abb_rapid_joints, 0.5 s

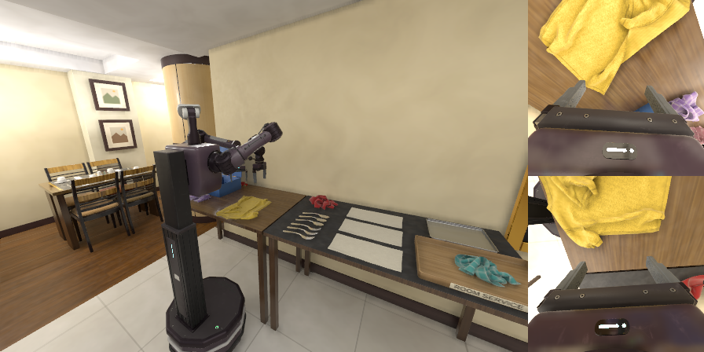R joints 127 33 -121 107 -72 26 69, 470 -151 253, 0 0 -100, 100 1 0, 110. L joints 114 21 -117 92 -71 21 25, 508 88 201, 0 0 -100, -71 70 0, 110. Torso joints 751. Base. Camera -664 -966 656, 80 55 -26, 56 -83 -3
T_ROB_R: MoveAbsJ [126.9,33.1,-121.2,106.7,-72.0,26.2,68.8], vmax, fine, tool0;
T_ROB_R: g_MoveTo 109.5;
T_ROB_L: MoveAbsJ [113.7,20.8,-116.5,92.3,-71.4,21.4,25.2], vmax, fine, tool0;
T_ROB_L: g_MoveTo 109.9;
Set_torso [750.9];
Set_base [0.0,0.0,0.0];

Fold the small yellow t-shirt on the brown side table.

T_ROB_R: MoveAbsJ [127.0,33.1,-121.2,106.8,-72.0,26.2,68.8], vmax, fine, tool0;
T_ROB_L: MoveAbsJ [107.6,16.5,-126.0,84.4,-61.2,11.0,9.1], vmax, fine, tool0;
T_ROB_L: g_MoveTo 70.5;
Set_base [-0.1,0.0,0.0];
